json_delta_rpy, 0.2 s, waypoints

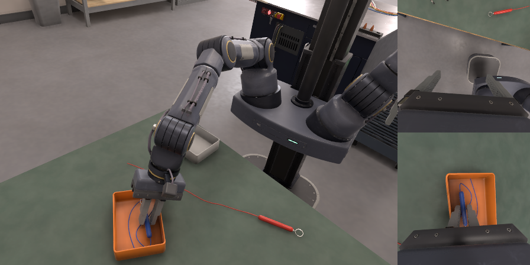R 759 -80 26, 38 0 -92, 73 -61 31, 16. L 321 332 266, 0 0 -100, 0 -100 0, 110. Camera 1031 216 630, -64 -42 -64, -60 79 8

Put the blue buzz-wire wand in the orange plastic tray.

{"right": {"position": {"x": 0.0, "y": 0.4, "z": 0.0}, "grip": 0.21}, "left": {"position": {"x": -0.1, "y": 0.4, "z": -0.1}, "rotation": {"roll": 0.0, "pitch": -0.1, "yaw": 0.0}}}
